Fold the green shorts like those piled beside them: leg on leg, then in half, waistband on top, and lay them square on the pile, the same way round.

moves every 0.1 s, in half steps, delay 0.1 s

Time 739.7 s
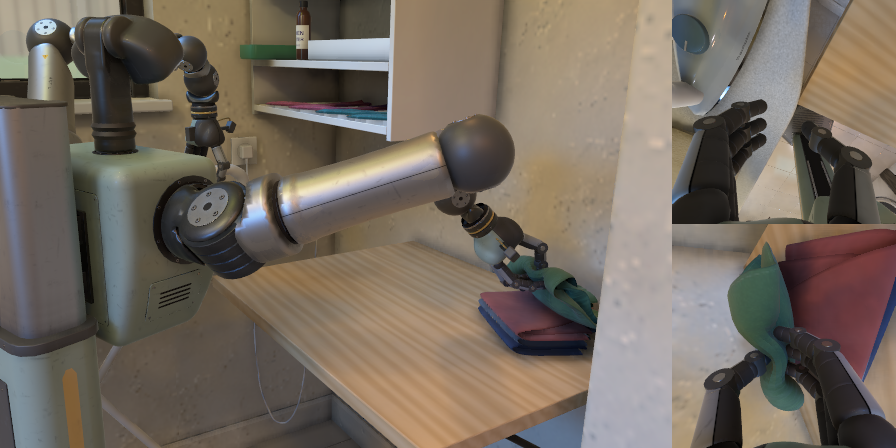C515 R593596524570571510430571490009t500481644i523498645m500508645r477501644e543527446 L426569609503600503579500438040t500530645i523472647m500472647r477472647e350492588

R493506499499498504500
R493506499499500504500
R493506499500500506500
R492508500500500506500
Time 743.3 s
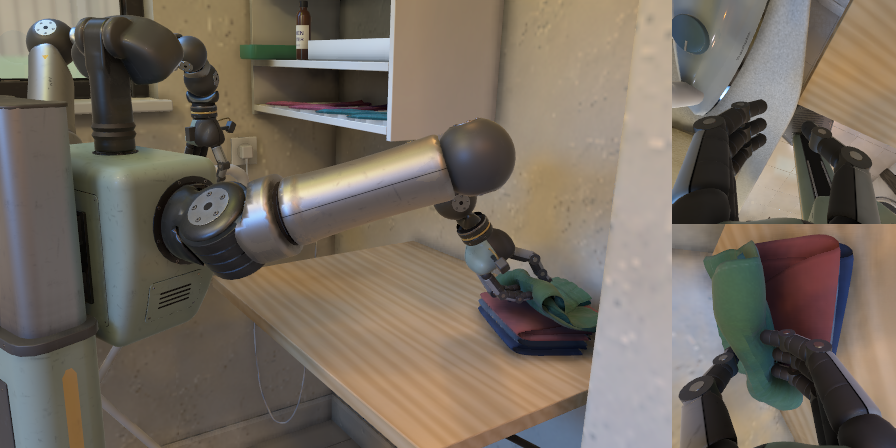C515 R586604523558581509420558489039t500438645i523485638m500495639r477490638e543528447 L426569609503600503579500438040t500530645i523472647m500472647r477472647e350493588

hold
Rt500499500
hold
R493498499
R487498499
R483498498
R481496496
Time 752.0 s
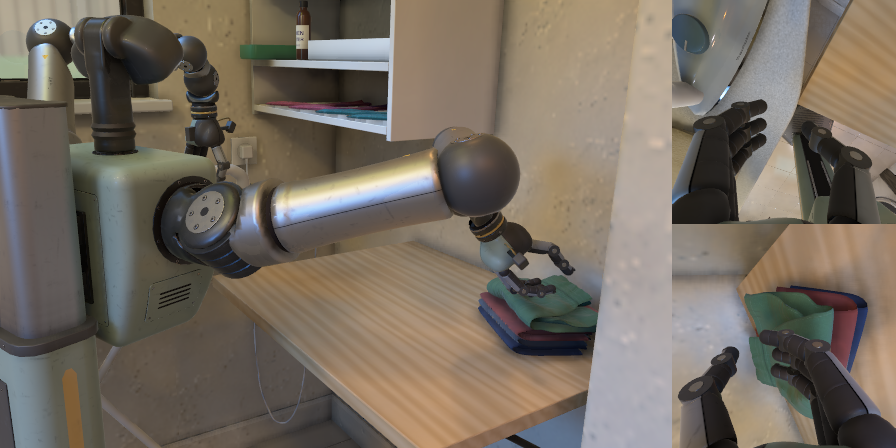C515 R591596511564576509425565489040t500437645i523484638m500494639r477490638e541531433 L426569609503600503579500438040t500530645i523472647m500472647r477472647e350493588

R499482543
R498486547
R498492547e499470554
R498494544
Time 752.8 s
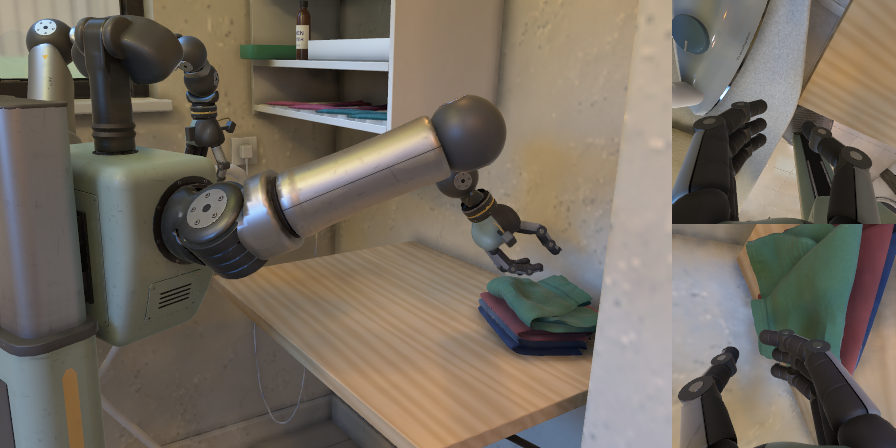C515 R591593529564576509425565489040t500437645i523484638m500494639r477490638e541521452 L426569609503600503579500438040t500530645i523472647m500472647r477472647e350493588

R498500526
R495502520
R496500510
R497498503
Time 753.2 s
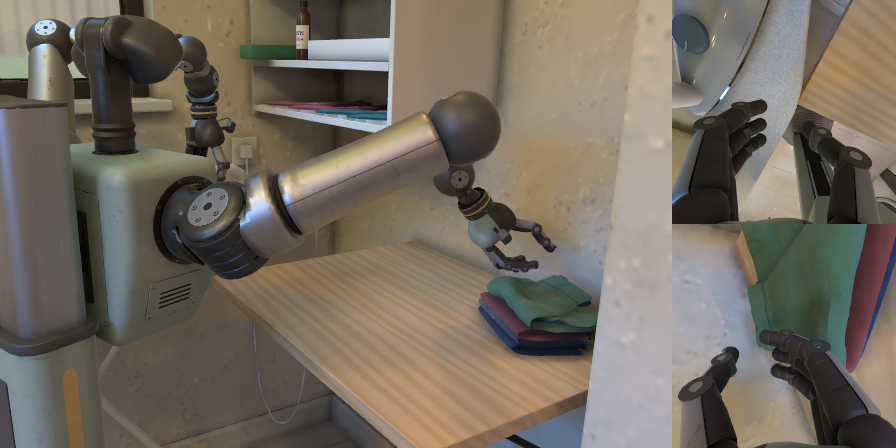C515 R591593535564576509425565489040t500437645i523484638m500494639r477490638e541520458 L426569609503600503579500438040t500530645i523472647m500472647r477472647e350493588

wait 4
R500498497
hold
hold
hold
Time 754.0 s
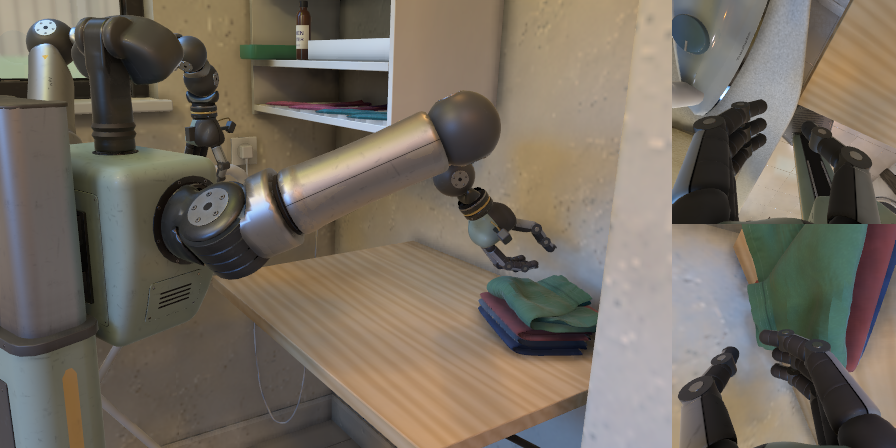C515 R591593535564576509425565489040t500437645i523484638m500494639r477490638e541520459 L426569609503600503579500438040t500530645i523472647m500472647r477472647e350493588

R499500499
R497504497
R498508496
R498510496
R498510496
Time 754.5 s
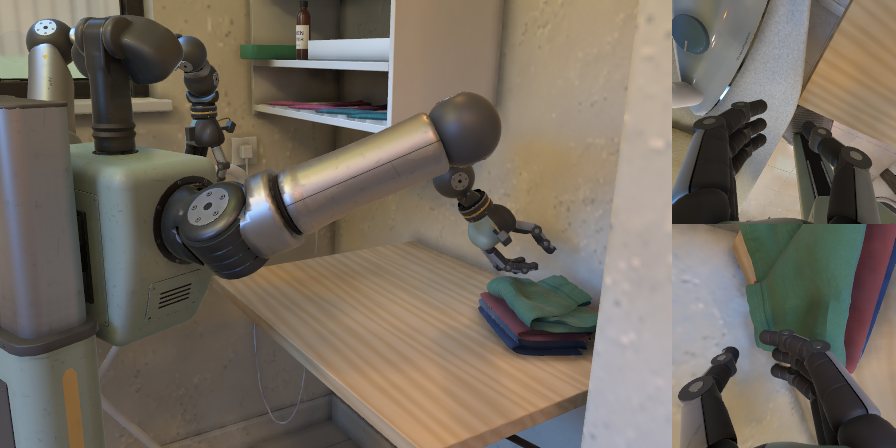C515 R591595535564576509425565489040t500437645i523484638m500494639r477490638e541521458 L426569609503600503579500438040t500530645i523472647m500472647r477472647e350493588

R496510496
R496508496
R497508497
R497508497
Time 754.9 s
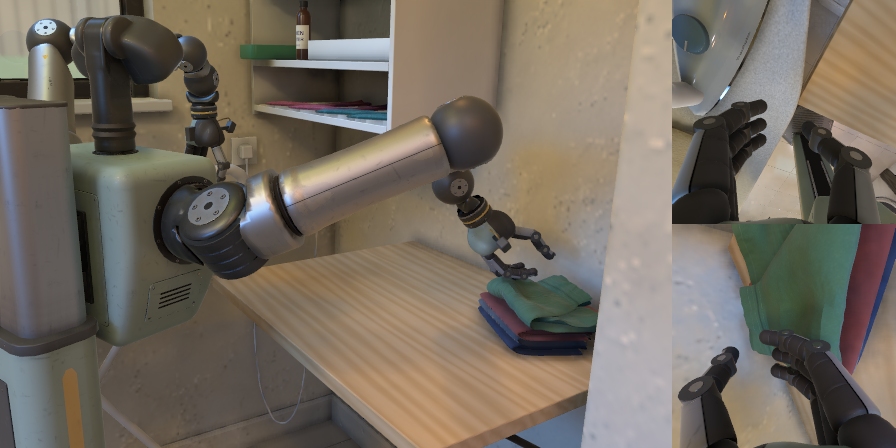C515 R591597534564576509425565489040t500437645i523484638m500494639r477490638e542522458 L426569609503600503579500438040t500530645i523472647m500472647r477472647e350493588

R494510497
R494510497
R494508497
R494508497
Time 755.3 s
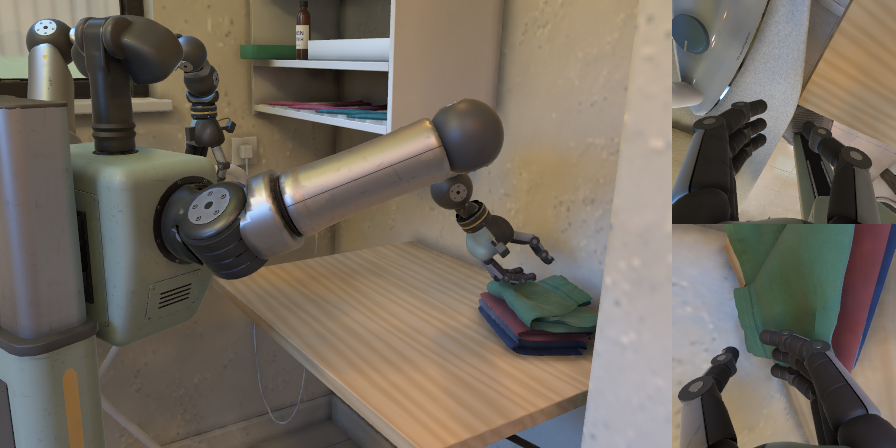C515 R590600534564576509425565489040t500437645i523484638m500494639r477490638e542523458 L426569609503600503579500438040t500530645i523472647m500472647r477472647e350493588

R494508497
R494508497
R493508496
R491508498
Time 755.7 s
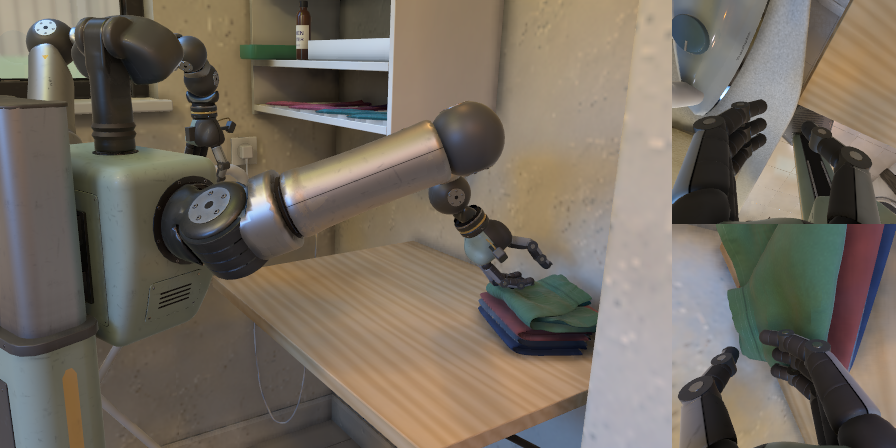C515 R589602533564576509425565489040t500437645i523484638m500494639r477490638e542524458 L426569609503600503579500438040t500530645i523472647m500472647r477472647e350493588

R493508499
R493508499
R491508498
R491508498
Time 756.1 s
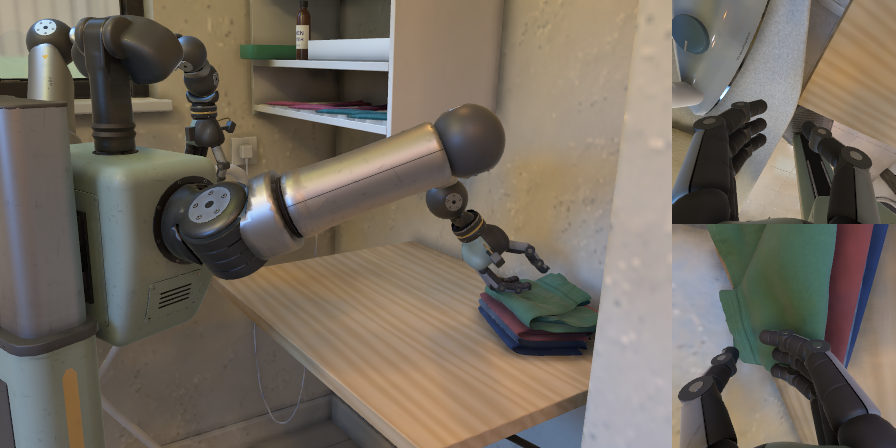C515 R588604533564576509425565489040t500437645i523484638m500494639r477490638e543524458 L426569609503600503579500438040t500530645i523472647m500472647r477472647e350493588

R494506497
Re499496504
hold
hold
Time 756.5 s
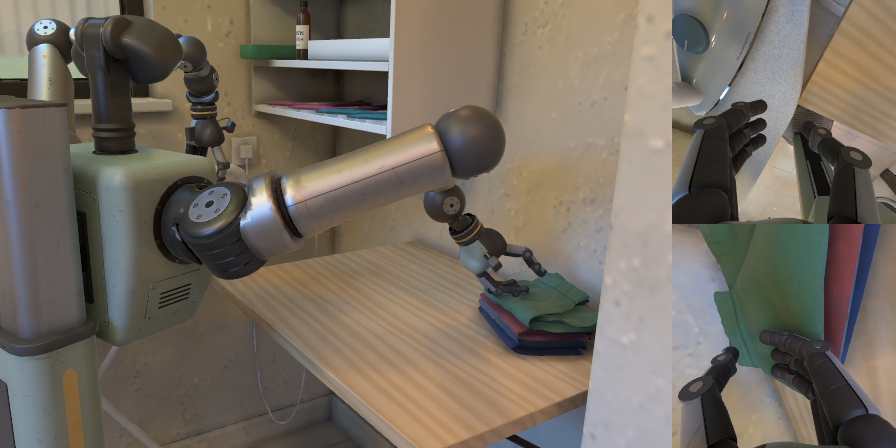C515 R587605533564576509425565489038t500437645i523484638m500493638r477490638e543524459 L426569609503600503579500438040t500530645i523472647m500472647r477472647e350492588

R497486497499500501500t500508501i500507503m500510504r500509504
R497474497t500529500i500543509m500549508r500547508
R497464500t500525500i500549509m500553507r500549508
R496462499t500514499i500539505m500556499r500535504
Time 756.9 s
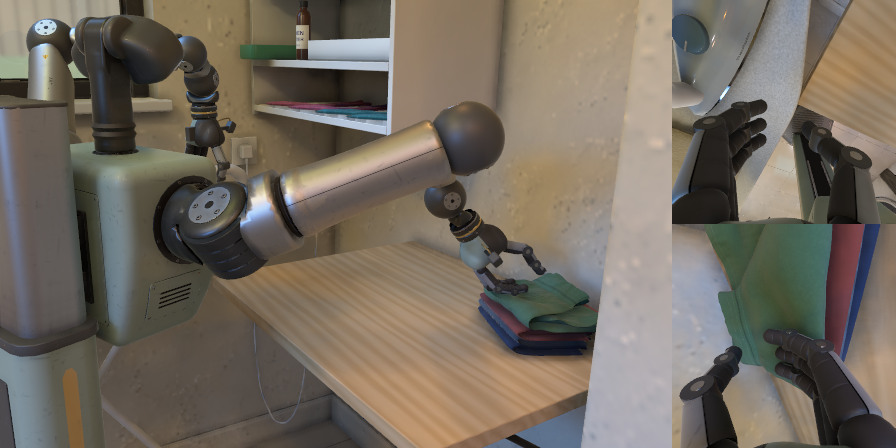C515 R587603533564577509424564489043t500445646i523495642m500506643r477502643e542523458 L426569609503600503579500438040t500530645i523472647m500472647r477472647e350492588

R494462497t500500499i500527501m500543493r500524500
R493466499501500501500t500493499i500520499m500533491r500515499
R490472496t500490500i500517500m500524493r500513500
R483474492499500501500t500488500i500515500m500504501r500511500
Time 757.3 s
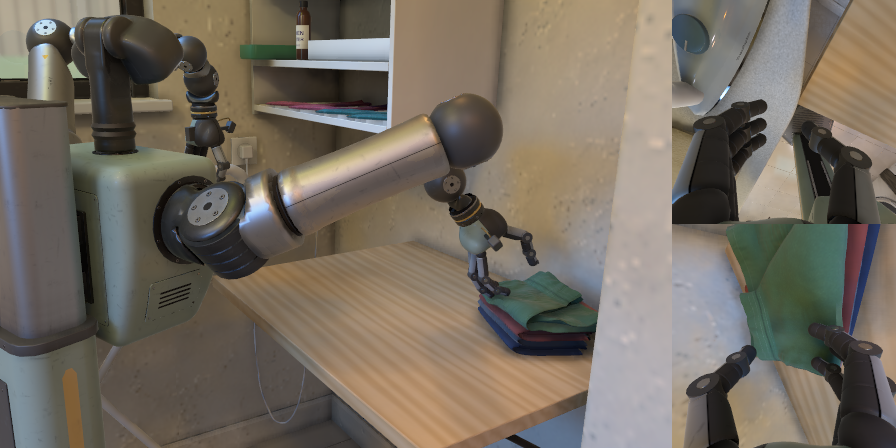C515 R586595533563577509424564489090t500457645i523539647m500564641r477543647e541521457 L426569609503600503579500438040t500530645i523472647m500472647r477472647e350492588

R474476490t500487500i500513500m500490506r500510500e490482499
R467478486t500487500i500512500m500488508r500511500e486472495
R460478482501502501500i500508499m500491505e483468492
R454480479500502503500e486474492
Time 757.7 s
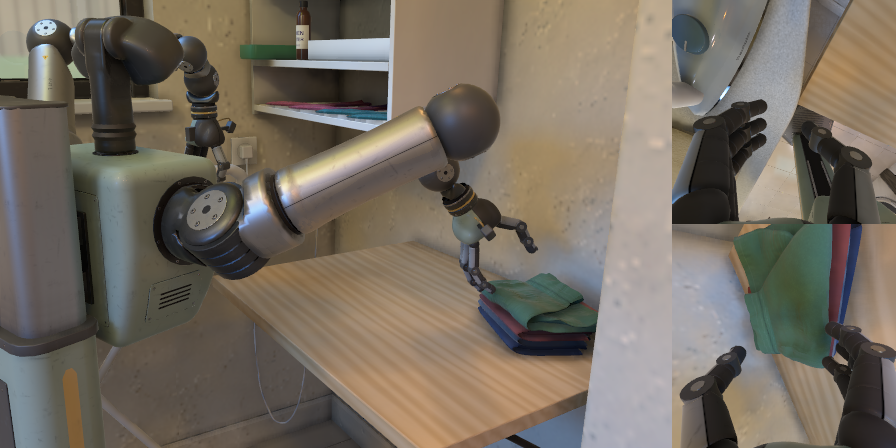C515 R581591531563578509423563488104t500443645i523556647m500565644r477556647e539517455 L426569609503600503579500438040t500530645i523472647m500472647r477472647e350493588

R451482476e484474491
R451484476499500501500i500501500e480470489
R451486476500500503500e483474489
R452490475499500504500e487482488
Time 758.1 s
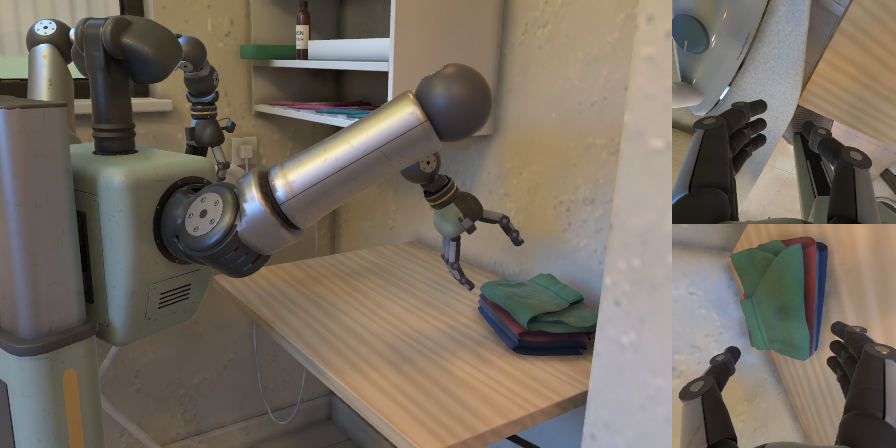C515 R571587526562578509423562489105t500438645i523560646m500561646r477560647e535511452 L426569609503600503579500438040t500530645i523472647m500472647r477472647e350493588

R457490476e487482491
R457492476500500503500e484480491
R458492478499500504500e483480489
R459492476499500504500e484482488
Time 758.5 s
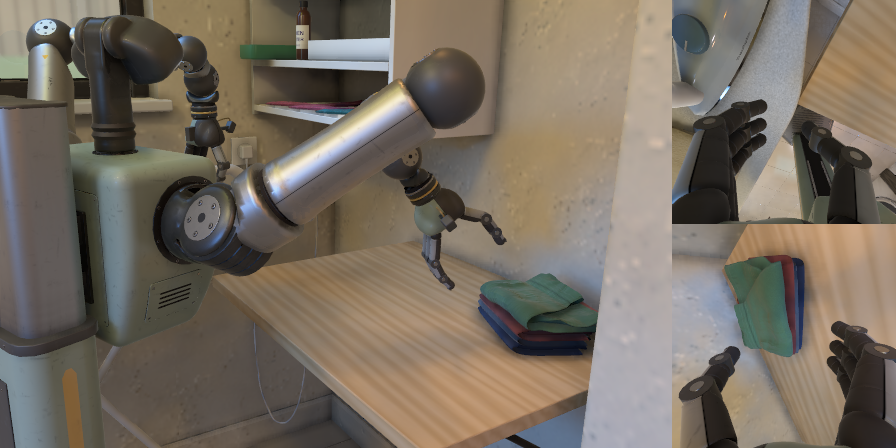C515 R561585521560580509421561489106t500438645i523561647m500561646r477560647e532506448 L426569609503600503579500438040t500530645i523472647m500472647r477472647e350492588

R459492476499500504500e484484488
R462492476e485484489
R465494476499502504500e487488488
R467494477e487488488
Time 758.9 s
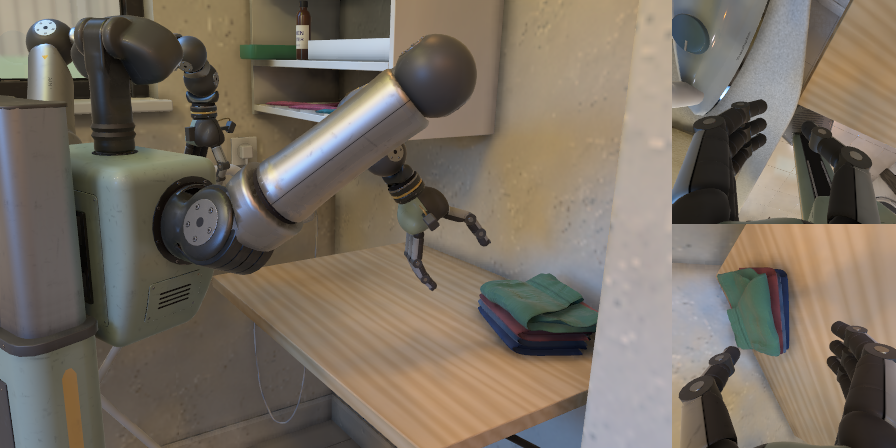C515 R553584516558581508420558488106t500438645i523561647m500561646r477560647e528503445 L426569609503600503579500438040t500530645i523472647m500472647r477472647e350493588

R469496480500500503500e490492491
R472498483499500504500e493492490
R477498484e494494492
R480498487e494496495
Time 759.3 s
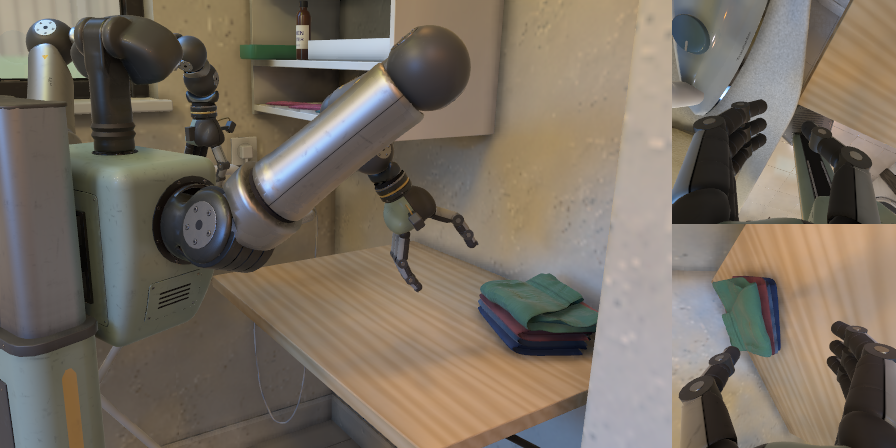C515 R546583512556583508418556489106t500438645i523561647m500561646r477560647e526500442 L426569609503600503579500438040t500530645i523472647m500472647r477472647e350492588

R488498492e497498497
hold
hold
R499500499
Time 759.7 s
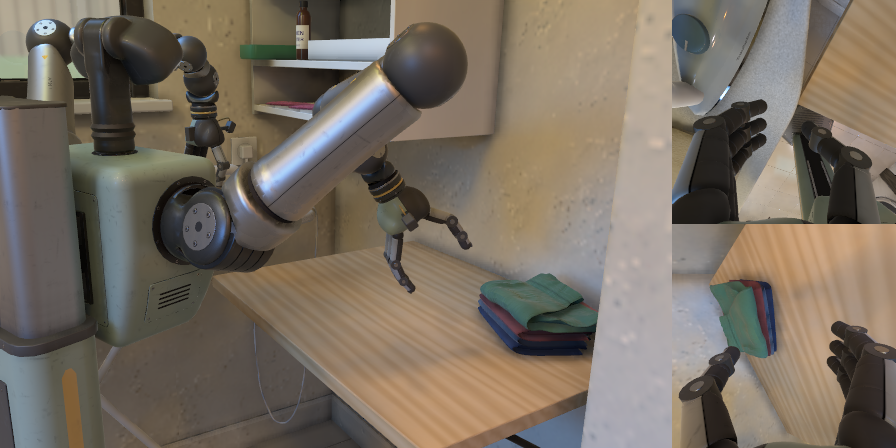C515 R544583510555583507418556488106t500438645i523561647m500561646r477560647e525500440 L426569609503600503579500438040t500530645i523472647m500472647r477472647e350493588

Rt500502500i500498500m500498500r500499500
R504498504t500505500i500495500m500494500r500496500
R513498509t500508500i500492500m500491500r500492500
R519498512t500510500i500490500m500489500r500490500
R523498513t500509500i500489500m500489500r500489500
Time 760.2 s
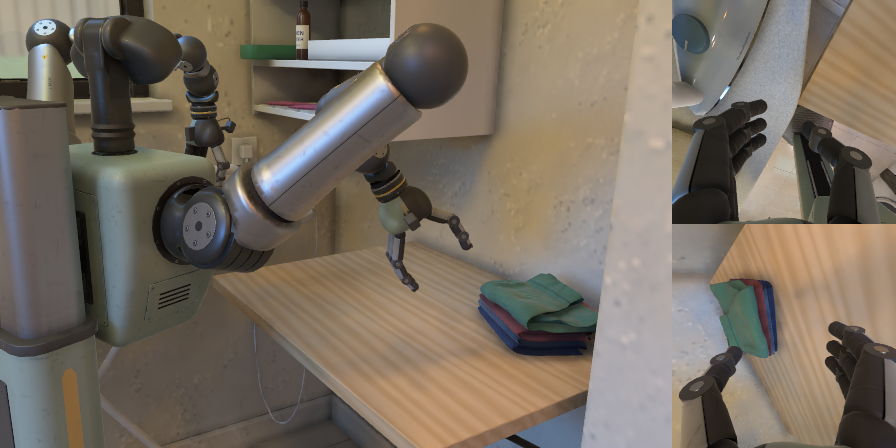C515 R545583511555583507418556489097t500442645i523556647m500556646r477557647e526500441 L426569609503600503579500438040t500530645i523472647m500472647r477472647e350493588

R526498516i500488500m500489500r500489500
R528500517t500505500i500488500m500489500r500489500
R531498520501498499500t500506500i500488500m500488500r500488500
R533498520t500508500i500488500m500488500r500488500e505502513
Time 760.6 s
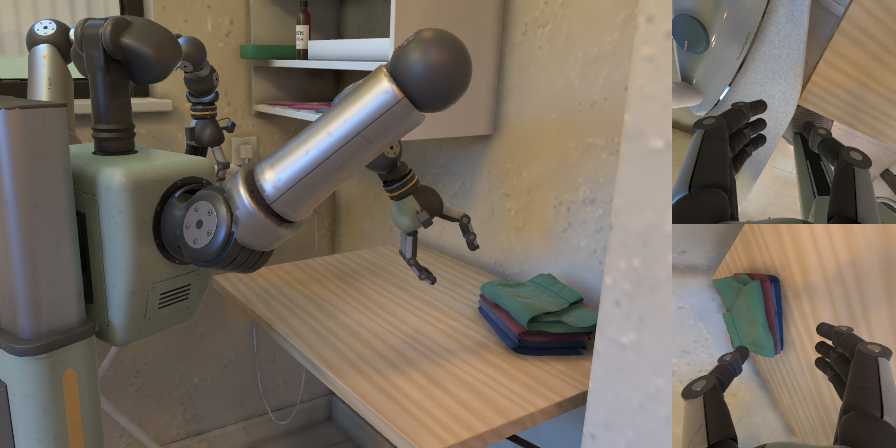C515 R551583515555583507418555488075t500450645i523543647m500543646r477543647e527502443 L426569609503600503579500438040t500530645i523472647m500472647r477472647e350493588

R536498520501500499500t500509500i500488500m500488500r500488500
R539498522t500509500i500489500m500489500r500488500
R541500524t500509500i500495500m500495500r500495500
R542498522t500510500i500496500m500496500r500495500
